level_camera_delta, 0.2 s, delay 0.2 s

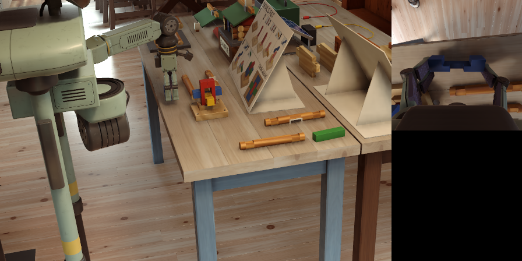R -143 819 1961, -1 100 0, -9 0 100, 95. Base. Camera 852, -3 45 89, 100 7 0

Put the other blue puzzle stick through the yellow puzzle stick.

R510402487500530500492 B500500500
